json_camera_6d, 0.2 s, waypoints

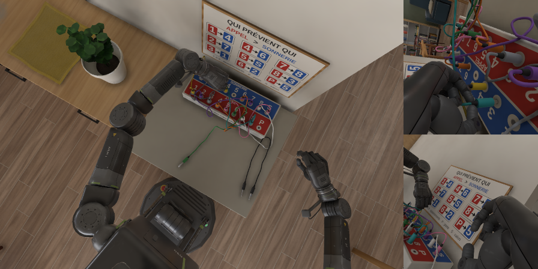R 359 78 852, -35 -62 70, -26 -66 -71, 10, tips 17 29 106, 18 65 108, 6 43 74, -10 41 66, -21 39 60. L 81 -231 995, 35 -22 91, -71 -70 11, 0, tips 17 -34 107, 19 -52 109, 6 -43 74, -10 -40 66, -21 -39 59. Base. Camera 1050, 0 -15 -99
{"right": {"position": [0.359, 0.078, 0.852], "rotation": [-0.900, 0.430, -0.065, -0.263, -0.657, -0.706], "gripper": 0.010, "thumb": [0.017, 0.029, 0.106], "index": [0.018, 0.065, 0.108], "middle": [0.006, 0.043, 0.074], "ring": [-0.010, 0.041, 0.066], "little": [-0.021, 0.039, 0.060]}, "left": {"position": [0.081, -0.231, 0.995], "rotation": [-0.611, 0.683, 0.399, -0.708, -0.698, 0.111], "gripper": 0.000, "thumb": [0.017, -0.034, 0.107], "index": [0.019, -0.052, 0.109], "middle": [0.006, -0.043, 0.074], "ring": [-0.010, -0.040, 0.066], "little": [-0.021, -0.039, 0.059]}, "base": [0.000, 0.000, 0.000]}

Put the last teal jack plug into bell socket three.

{"right": {"position": [0.359, 0.078, 0.852], "rotation": [-0.900, 0.430, -0.064, -0.264, -0.657, -0.706], "gripper": 0.011, "thumb": [0.017, 0.029, 0.106], "index": [0.017, 0.065, 0.108], "middle": [0.006, 0.043, 0.074], "ring": [-0.010, 0.041, 0.065], "little": [-0.022, 0.039, 0.059]}, "left": {"position": [0.081, -0.231, 0.997], "rotation": [-0.613, 0.682, 0.398, -0.707, -0.699, 0.108], "gripper": 0.000, "thumb": [0.018, -0.043, 0.103], "index": [0.021, -0.045, 0.104], "middle": [0.006, -0.043, 0.071], "ring": [-0.010, -0.040, 0.063], "little": [-0.020, -0.039, 0.056]}, "base": [0.000, 0.000, 0.000]}
